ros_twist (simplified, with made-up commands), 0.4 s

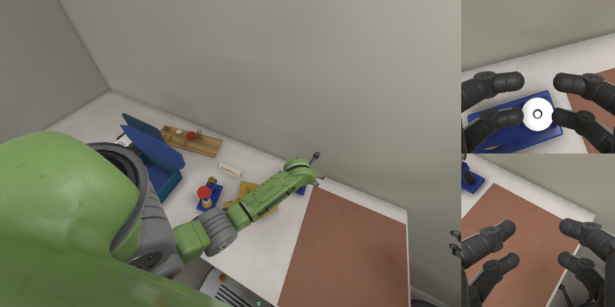R 492 -423 1162, 58 40 -71, 56 -83 0, 40, tips 18 -28 146, 18 28 147, -18 28 147, -18 -28 147. L 633 -38 980, 66 -18 -73, -27 -96 0, 23, tips 18 20 130, 18 -19 131, -18 -21 131, -18 21 131. Base. Head 31 52. Camera 97 36 1660, 53 31 -79, 51 -86 0

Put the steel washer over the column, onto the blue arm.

right_twist: {linear: {x: 0.000, y: 0.000, z: 0.000}, angular: {x: 0.00, y: 0.00, z: 0.00}}
right_gripper: {position: 0.040}
right_thumb: {thumb_x: 0.000, thumb_y: 0.000, thumb_z: 0.000}
right_index: {index_x: 0.000, index_y: 0.000, index_z: 0.000}
right_middle: {middle_x: 0.000, middle_y: 0.000, middle_z: 0.000}
right_ring: {ring_x: 0.000, ring_y: 0.000, ring_z: 0.000}
left_twist: {linear: {x: 0.001, y: -0.001, z: -0.029}, angular: {x: 0.00, y: 0.00, z: 0.00}}
left_gripper: {position: 0.023}
left_thumb: {thumb_x: 0.000, thumb_y: 0.000, thumb_z: 0.000}
left_index: {index_x: 0.000, index_y: 0.000, index_z: 0.000}
left_middle: {middle_x: 0.000, middle_y: 0.000, middle_z: 0.000}
left_ring: {ring_x: 0.000, ring_y: -0.003, ring_z: -0.002}
cmd_vel: {linear: {x: 0.000, y: 0.000}, angular: {z: 0.000}}
head: {pan: 0.00, tilt: 0.00}
